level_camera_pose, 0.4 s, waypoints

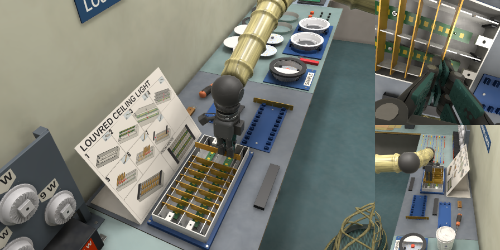R 67 726 693, -1 100 0, 45 0 89, 1. Camera 812, -5 66 75, 100 8 0
R517681423499600500545500589001

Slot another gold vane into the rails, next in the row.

R517682424499600500546500589000
